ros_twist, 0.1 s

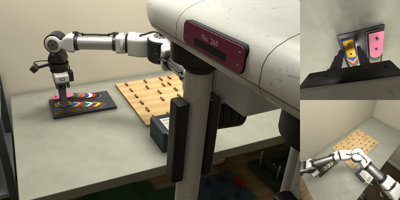R 790 298 56, -1 0 -100, 100 -3 -1, 42. Base. Camera -343 438 620, 82 -35 -45, -39 -92 1

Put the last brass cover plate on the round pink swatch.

twist: {linear: {x: -0.049, y: -0.122, z: 0.067}, angular: {x: 0.00, y: 0.00, z: 0.00}}
gripper: {position: 0.042}
cmd_vel: {linear: {x: 0.000, y: 0.000}, angular: {z: 0.00}}
